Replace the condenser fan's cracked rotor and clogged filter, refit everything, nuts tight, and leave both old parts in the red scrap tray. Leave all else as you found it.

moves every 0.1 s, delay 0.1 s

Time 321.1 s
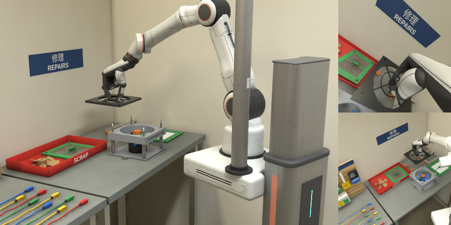C513 R435604742496600503411495545013t521542677i522588678m510564589r485561579l469560572e538507663

R535515460
R535516461
R534516461
R533516462
R531515466
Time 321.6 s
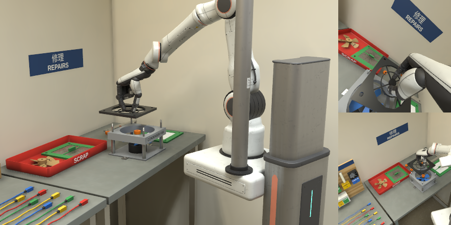C513 R454612721495600503411495544013t521542677i522588678m510564589r485561579l469560572e553500648

R525512473
R517509481
R508505491
hold
hold
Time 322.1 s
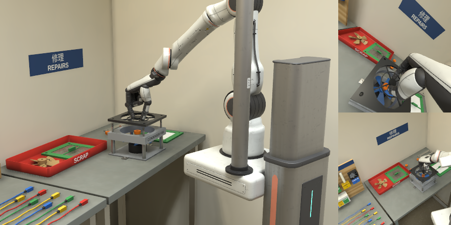C513 R463616711496600502410496544013t521542677i522588678m510564589r485561579l469560572e562499639

hold
hold
R500499501499500499500
R499500502499501499500
R499502501
